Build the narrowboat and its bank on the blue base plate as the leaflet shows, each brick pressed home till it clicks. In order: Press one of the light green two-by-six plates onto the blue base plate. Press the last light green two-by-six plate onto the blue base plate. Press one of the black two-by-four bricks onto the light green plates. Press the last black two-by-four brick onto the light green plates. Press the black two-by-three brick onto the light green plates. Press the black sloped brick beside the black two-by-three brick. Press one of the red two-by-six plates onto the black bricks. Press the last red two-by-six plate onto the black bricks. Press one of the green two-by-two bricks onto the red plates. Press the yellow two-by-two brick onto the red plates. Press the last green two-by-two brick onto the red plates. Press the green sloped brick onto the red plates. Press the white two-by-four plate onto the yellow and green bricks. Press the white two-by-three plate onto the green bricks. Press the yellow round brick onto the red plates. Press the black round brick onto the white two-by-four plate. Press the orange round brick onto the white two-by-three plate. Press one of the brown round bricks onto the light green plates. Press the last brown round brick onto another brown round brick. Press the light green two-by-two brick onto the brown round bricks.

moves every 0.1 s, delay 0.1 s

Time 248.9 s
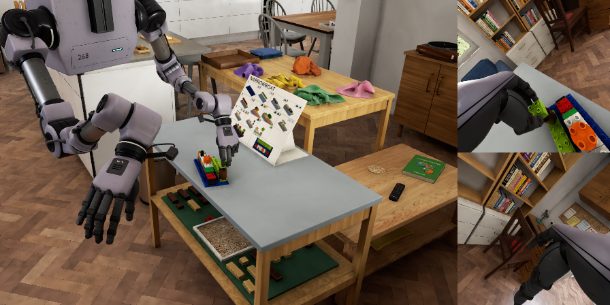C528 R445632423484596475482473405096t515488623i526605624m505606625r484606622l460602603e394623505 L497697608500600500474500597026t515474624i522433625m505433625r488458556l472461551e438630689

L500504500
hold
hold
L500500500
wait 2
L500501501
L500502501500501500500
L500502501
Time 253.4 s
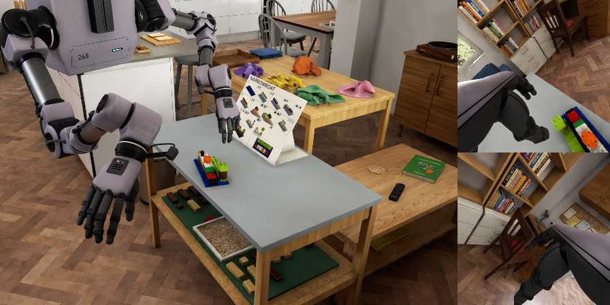C528 R445632424484596475482473405096t515488623i526605624m505606625r484606622l460602603e394623505 L497667608500600500474500597070t515496624i524411625m505411625r489460566l473463559e475587705

hold
hold
hold
hold
hold
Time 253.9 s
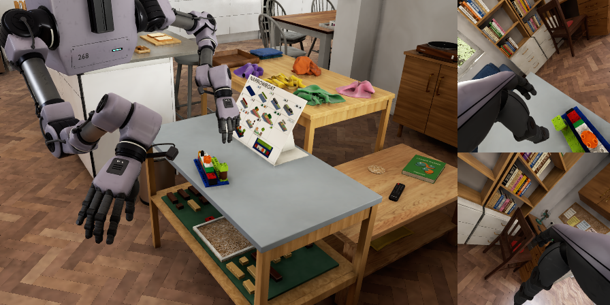C528 R445632424484596475482473405096t515488623i526605624m505606625r484606622l460602603e394623505 L497668608500600500474500597070t515496624i524411625m505411625r489460566l473463559e475587705

hold
hold
hold
hold
hold
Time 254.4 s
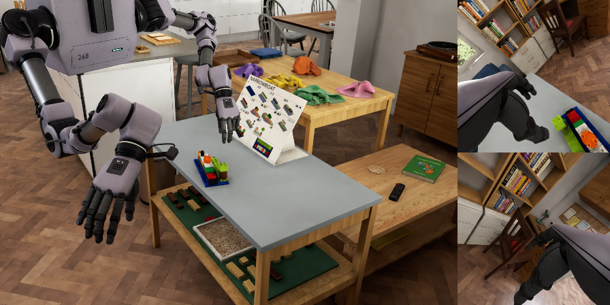C528 R445632424484596475482473406096t515488623i526605624m505606625r484606622l460602603e394623505 L497668608500600500474500597070t515496624i524411625m505411625r489460566l473463559e475587705

done
